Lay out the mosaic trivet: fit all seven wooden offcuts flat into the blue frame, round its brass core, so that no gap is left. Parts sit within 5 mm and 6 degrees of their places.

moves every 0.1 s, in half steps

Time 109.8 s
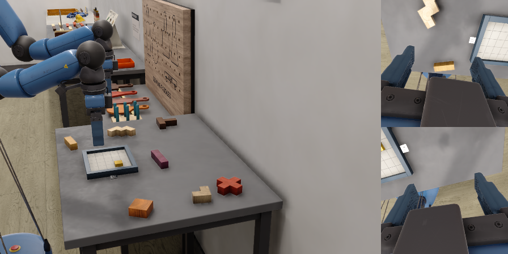C520 R435608528500600500523500403094e361573545 L422608636500600500523500403094e345568650

hold
B502498500
B506493502
B511487504
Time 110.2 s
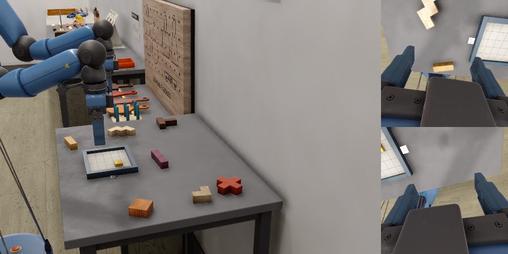C520 R437608527500600500523500403094e362573544 L423608635500600500523500403094e347568649

B517481505
L506502496 B522475506
B526470507
B529466508
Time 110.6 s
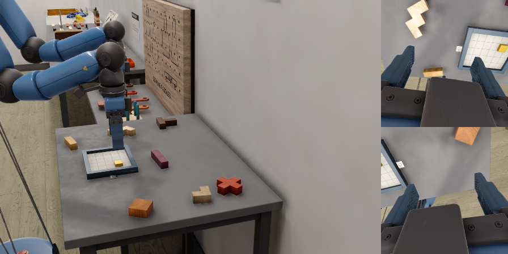C520 R452608521500600500525500403094e375573537 L435608629500600500525500403094e357568642

B531464509
B533463510
B533463510
B532464510
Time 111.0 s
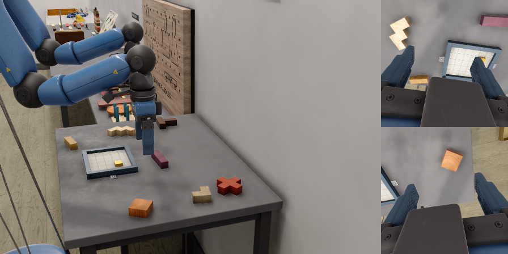C520 R472608513500600500528500404094e394573527 L453608620500600500528500404094e374568631

B531465509
B529468508
B525472507
B520476506
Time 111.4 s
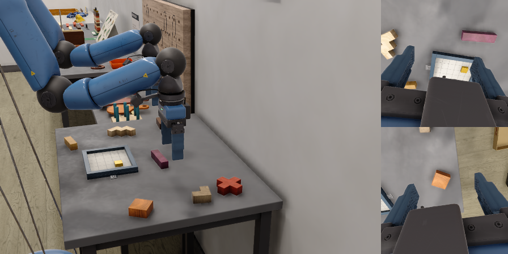C520 R490609506500600500530500405094e412573519 L468608613500600500530500405094e389568622

B515482505
B510488504
B505495502
hold
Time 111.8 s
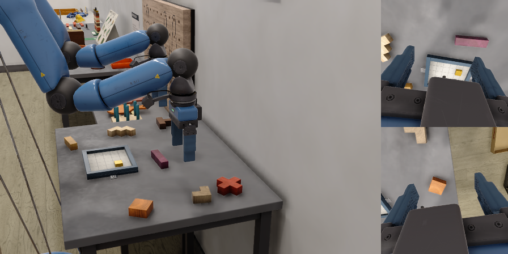C520 R495609505500600500531500405094e419573515 L472608611500600500531500405094e395568619

hold
R496496502
hold
hold
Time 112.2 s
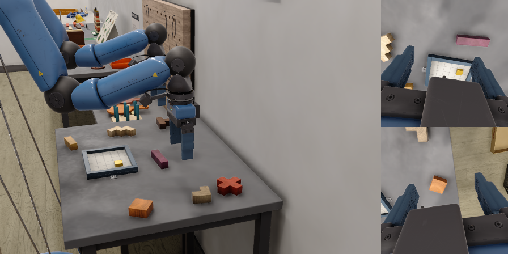C520 R494608505500600500531500405094e419573516 L471608612500600500531500405094e394568619

hold
R500506500e500506500 L500506500e500506500
R498518502e500520500 L498520502e500520500
R498534502e500534500 L498536502e500534500
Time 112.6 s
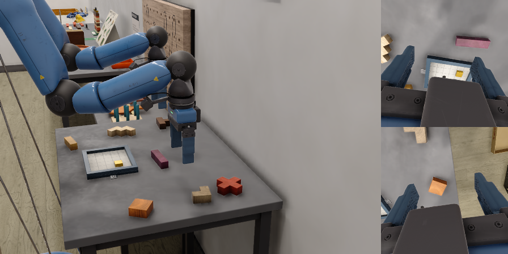C520 R495611505500600500531500405094e419575516 L472612612500600500531500405094e394570619

R500546500e498542500 L500546500e498542500
R500552500e498542500 L500550500e498542500
R500544498e498540500 L500544498e498540500
R500536500e500538500 L500536500e500538500
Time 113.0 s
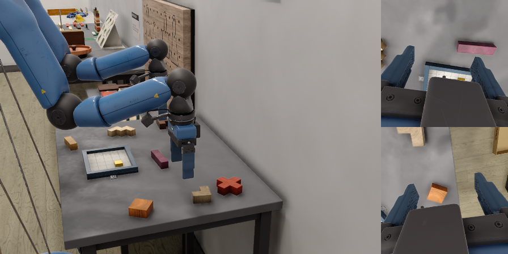C520 R495622505500600500531500405094e418584516 L472622612500600500531500405094e394579619

R500526500e504538500 L500526500e502538500
R500512500e504526500 L498512500e504526500
L500502500
hold
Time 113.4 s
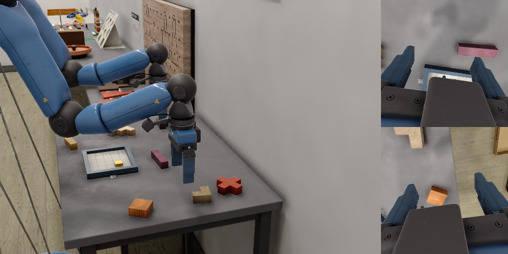C520 R495624505500600500531500405094e419589516 L472625612500600500531500405094e394585619

hold
hold
R508506508500496500460 L486506510500508500475
R518514520500490500460 L472512522500516500500
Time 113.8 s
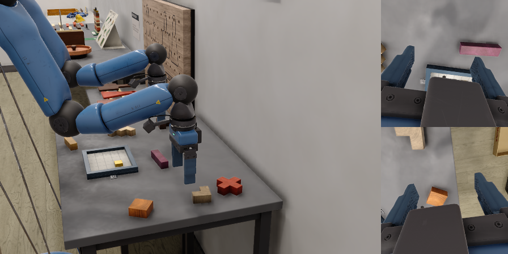C520 R495625506500600500532500405094e420589516 L471625612500600500529500404094e393585619

R530522532500486500460 L456518536500524500500
R542528542500480500500 L439524547500534500500
R551532549500476498500 L427528557500542500500
R555534553500474498460 L421530563500546500500
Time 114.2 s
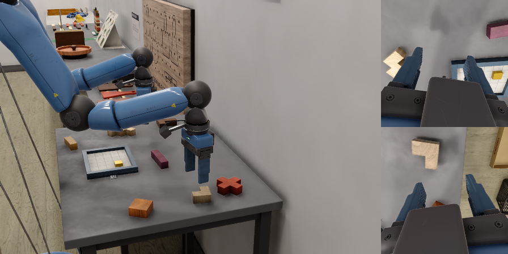C520 R506632516500600500548500412060e426586518 L456631624500600500500500400069e381591623

R557532557500474500500 L419530565500546500500
R557530555500474500500 L419528565502546502500
R553526551500474498500 L419526563502548502500
R547522545502478498500 L419526563500548500500
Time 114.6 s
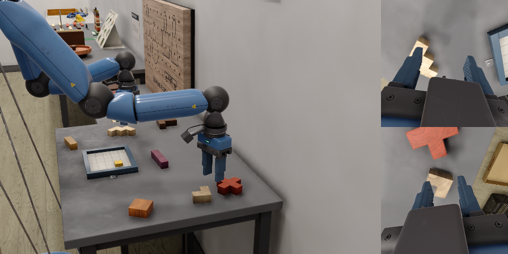C520 R518639528499600500564500423042e437579523 L438637638500600500464500407069e363596625

R538514536502482498500 L425522559500544500500
R528508526500486498500 L433516551502538500500
R518504518500492498500 L448512541502530500500
R510502510500496500500 L460508532502524500500
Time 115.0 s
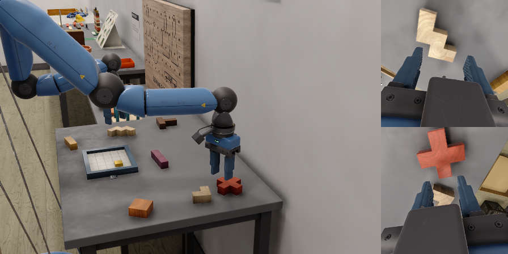C520 R523641533500600500571500429042e444573526 L425641649501600500441500419069e351597624

R504500504500498500500 L474504520502516502500
L484502512500508502500
R500500500 L494500506500504500500
hold
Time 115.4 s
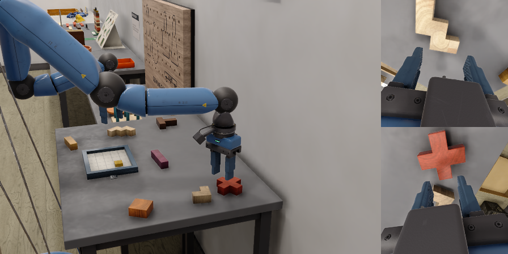C520 R524641533500600500571500430042e445572526 L422641651500600500436500423069e348597623

hold
hold
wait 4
R500512500
R500524500
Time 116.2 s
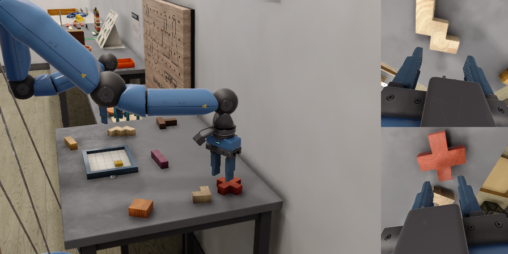C520 R524643533500600500571500430042e445572526 L422641651500600500436500423069e348597623

R500534500
R500540500
R500536500
R500528500
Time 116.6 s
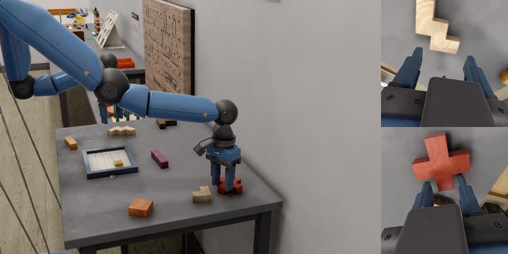C520 R524650533500600500571500430042e447570526 L422641651500600500436500423069e348597623

hold
R498504500
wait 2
R500500500500500500460
R500500500500500500460
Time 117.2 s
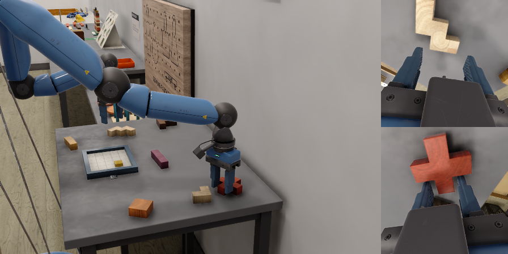C520 R524652533500600500571500430042e448569526 L422641651500600500436500423069e348597623

R500498500500500500460
hold
R500500500500500500470
hold
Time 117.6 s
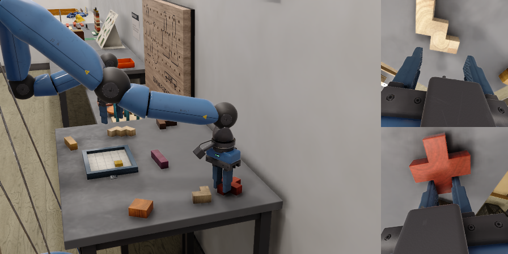C520 R524652533500600500571500430025e448569526 L422641651500600500436500423069e348597623

R500496500
R500482500
R498466500
R484452506500496500500
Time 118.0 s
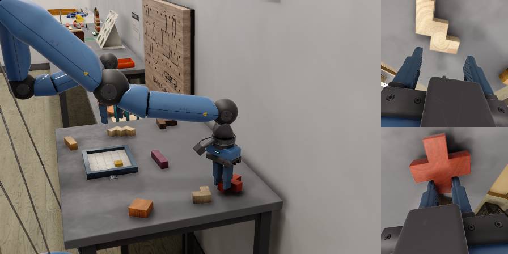C520 R524650533500600500571500430025e446571526 L422641651500600500436500423069e348597623

R468446514500490500500
R446456523500482500500
R430470531500474500500
R414486537500470502500
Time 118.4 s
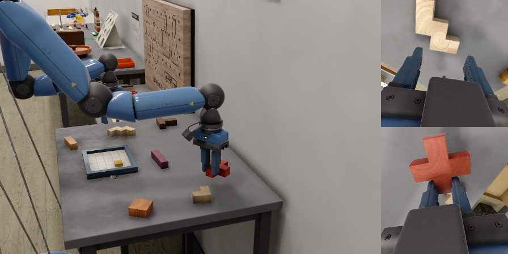C520 R513639538501600500580499440025e433581527 L422641651500600500436500423069e348597623

R406496541500468502500
R402502543500466500500
R402502543500466500500
R402500543500466502500
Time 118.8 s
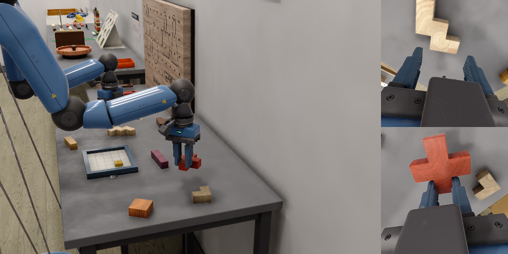C520 R492638547501600500592499461025e414591528 L422641651500600500436500423069e348597623

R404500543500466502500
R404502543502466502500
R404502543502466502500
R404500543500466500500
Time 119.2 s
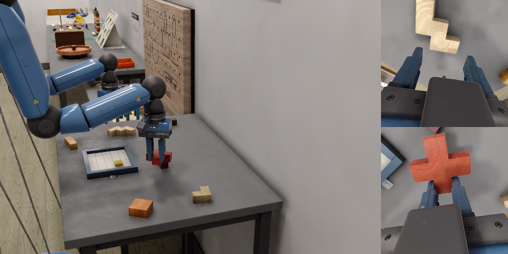C520 R471639557500600500599500486025e398595527 L422641651500600500436500423069e348597623

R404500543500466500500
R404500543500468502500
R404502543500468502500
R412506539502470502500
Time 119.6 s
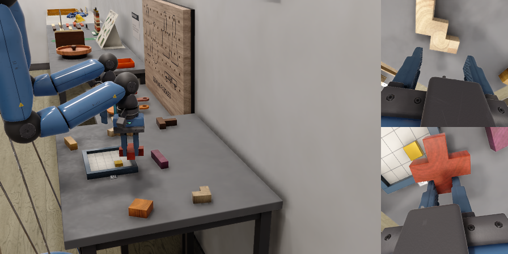C520 R449639566501600499599500512025e385597522 L422641651500600500436500423069e348597623

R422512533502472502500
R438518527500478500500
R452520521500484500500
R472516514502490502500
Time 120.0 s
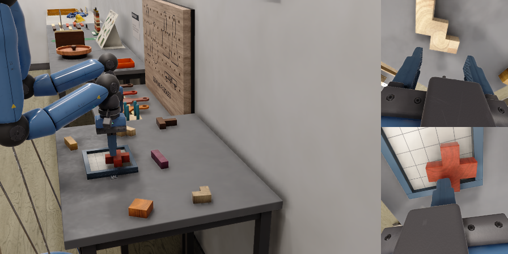C520 R435642572501600499596500529000e379597517 L422641651500600500436500423069e348597623

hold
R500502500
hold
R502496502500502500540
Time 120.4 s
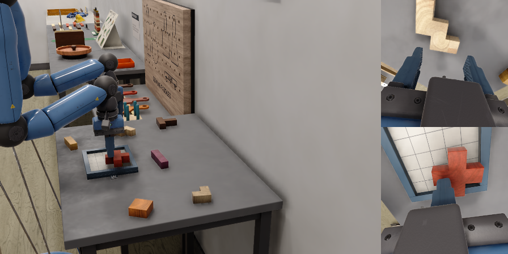C520 R434643573500600500595500530000e379597516 L422641651500600500436500423069e348597623

R508486504500504500540
R514478506500508500540
R520472510500512500540
R520472510500512502540
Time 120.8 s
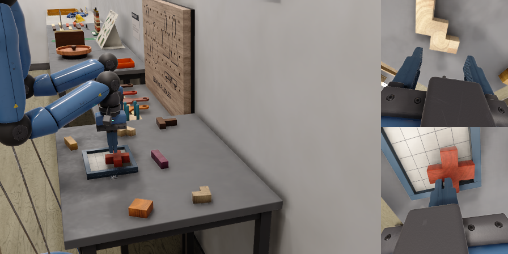C520 R436640574500600500597500526003e381597519 L422641651500600500436500423069e348597623

R514480508500508502540
R508488504500504500540
R504494500500502500540
R500498498500500500540
